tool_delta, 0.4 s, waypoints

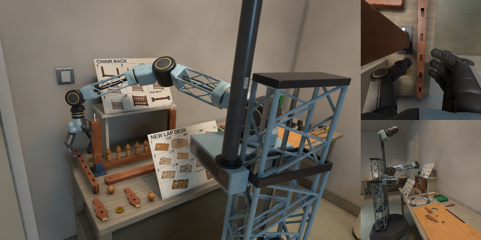R -470 623 1107, 9 98 -19, -84 -3 -55, 45, tips 0 -35 176, 30 33 178, 0 33 178, -30 33 178. Base. Camera 1469, 2 35 93, 100 -6 0

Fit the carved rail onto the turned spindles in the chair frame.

R492502560499500499501t500500500i500500500m500500500r500500500
